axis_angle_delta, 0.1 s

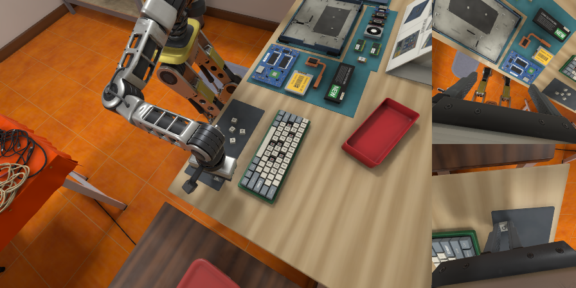R 256 -604 837, 0 0 -100, -99 15 0, 16. L 403 -13 1090, 0 0 -100, 0 -100 0, 110. Base. Camera 363 -791 1424, -20 43 -88, 97 23 -11

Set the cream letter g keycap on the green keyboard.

right position: 0.0 0.0 0.2; rotation: 0.66 0.73 0.17 0.1; gripper: 0.8
left position: 0.0 0.0 0.0
base: 0.0 0.0 0.0
